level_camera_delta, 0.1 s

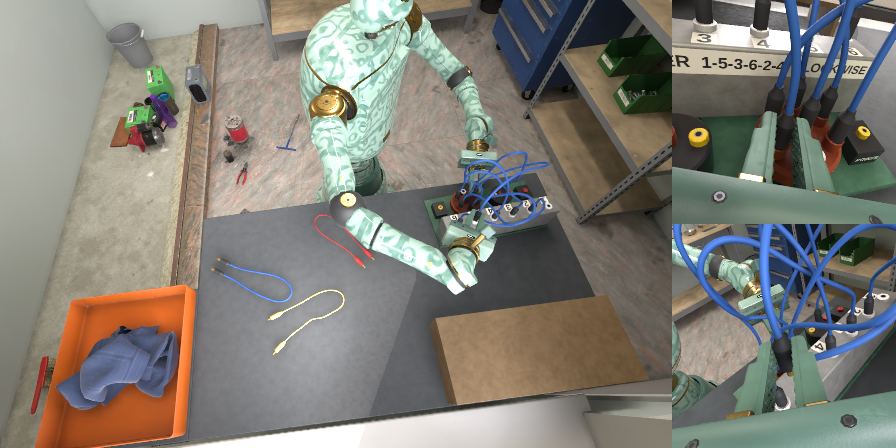R 311 792 411, 46 31 83, 87 1 -49, 14. L 386 947 593, -14 31 -94, -99 1 15, 14. Base. Camera 1028, -6 89 45, 100 7 0

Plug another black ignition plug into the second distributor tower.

R500500500500500500486 L500500501500500500515 B500500500
